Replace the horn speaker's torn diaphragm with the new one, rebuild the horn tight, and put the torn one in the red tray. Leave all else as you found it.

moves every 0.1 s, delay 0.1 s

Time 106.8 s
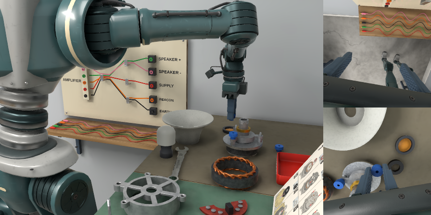C519 R555602519500600499547501588025e542518450 L385562602500600501586500449110e426539546

R494520514501557499500
R494521513501556500500e496506517
R495521510501556500500
R496520508501556500500
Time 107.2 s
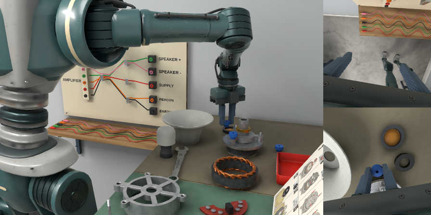C519 R552610524500600500596500527025e541521457 L386562602500600501586500449110e426538546

R498519505500557500500
R499516504500556500500
R499514501500554500500e498505507
R499512501501548500500e498502506
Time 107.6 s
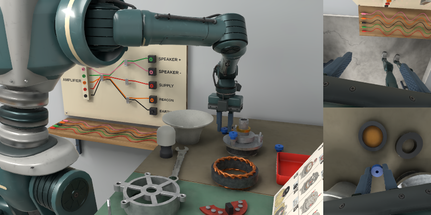C519 R551617527500600500587500450025e539525462 L386562602500600501586500449110e426538546

R500509500501530500500
R500507500500512500500
hold
R500502500
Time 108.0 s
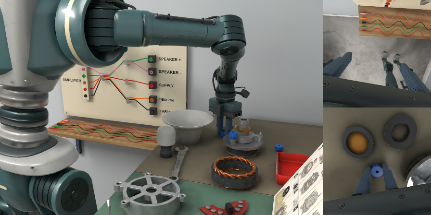C519 R551621527500600500563500422025e539526464 L385562602500600501586500449110e426538546

hold
hold
R500500500500500500500
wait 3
R500500500500500500510
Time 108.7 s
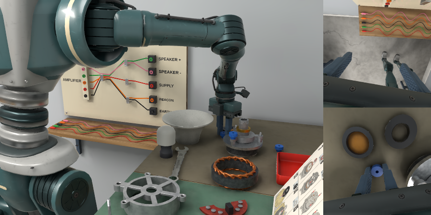C519 R551621527500600500563500422025e539526464 L386562602500600501586500449110e426538546

hold
hold
hold
R500494500500501500500
R500479499500506500500
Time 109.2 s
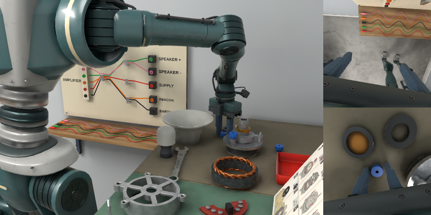C519 R551621527500600500563500422035e539526464 L386562602500600501586500449110e426538546

R500463495500514500500
R500452487500527500500
R500451475500537500500
R500455464500542500500
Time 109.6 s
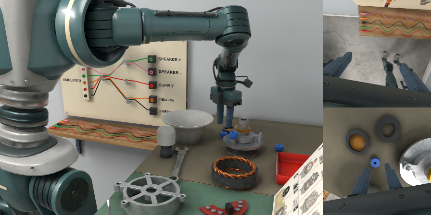C519 R551608524500600500546500411035e541519458 L385562602500600501586500449110e426538546

R500461456500543500500
R500463453500543501500
R500464452500542501500e496493446
R500467452500542501500e492498446
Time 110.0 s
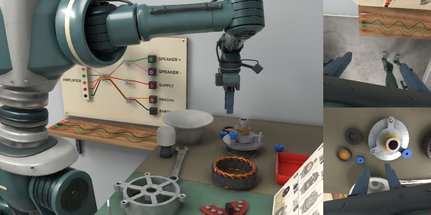C519 R551590508501600500487500401035e542512437 L386562602500600501586500449110e426538546

R500482456500543500500
R500515469500543500500
R501542485499542501500
R501552494499543501500
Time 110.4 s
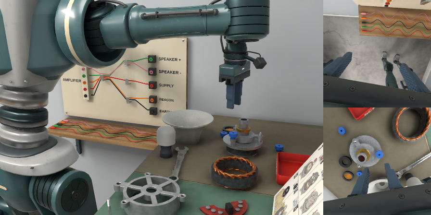C519 R551584491501600501433501425035e539514418 L385562602500600501586500449110e426538546

R501542499500536500500
R499522499500520500500
R500506500
R500500500501501500500
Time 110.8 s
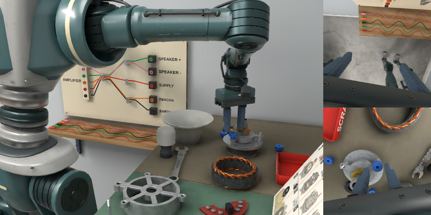C519 R551601489500600499406500465035e540516422 L386562602500600501586500449110e426538546

hold
R500500500500500500500
R500502500
R500510500500499500500
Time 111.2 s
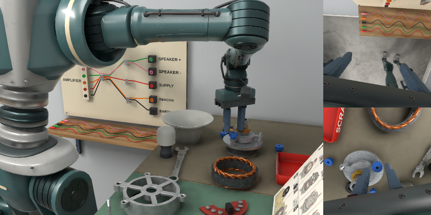C519 R551601489500600500406500466035e540516421 L386562602500600501586500449110e426538546

R500514500500498500500
R500511500
R500505500500500500486
hold
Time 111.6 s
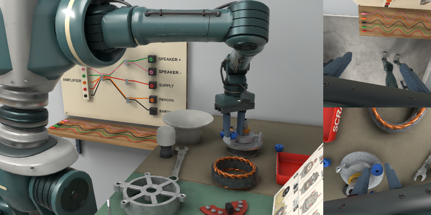C519 R551605489500600500407500464035e541517423 L386562602500600501586500449110e426538546

hold
hold
R500500500500491500500
R500500500500468500493
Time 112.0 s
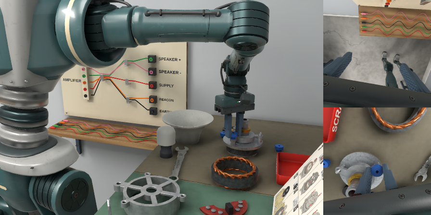C519 R551605489500600500407500464025e541517423 L386562602500600501586500449110e426538546

R500500500500447500504
R500500500499438500500
R500500500499437500500
R500500500499436500500
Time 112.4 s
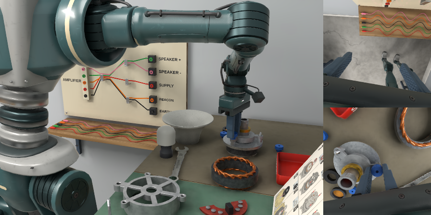C519 R551605489500600500445500417024e540518423 L386562602500600501586500449110e426538546

R500500500500437500500e500499500
R500500500499437500500
R500500500499437500500
R500500500499436500500
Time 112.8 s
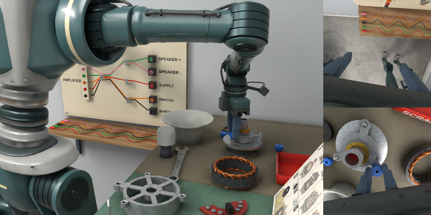C519 R551605490500600500531500405024e540518423 L386562602500600501586500449110e426538545

R500500500499437500500
R500500500499437499500
R500500500499437499500
R500500500499437500500
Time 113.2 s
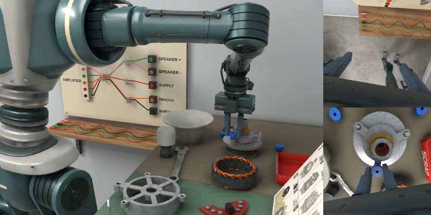C519 R551605490500600500594500466024e540518422 L386562602500600501586500449110e426538545

R500500500500437500500
R500500500500436500500
R500500500500436500500e500497501 Le500500501
R500500500500437500500
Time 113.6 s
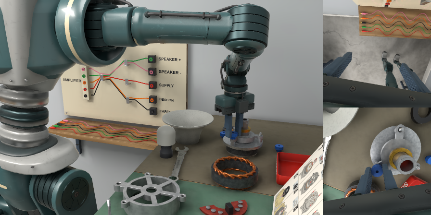C519 R551605490500600500586500552024e540519422 L386562602500600501586500449110e426538545

R500500500499437500500
R500500500499436499500
R500500500499437500500
R500500500499437500500e501499501
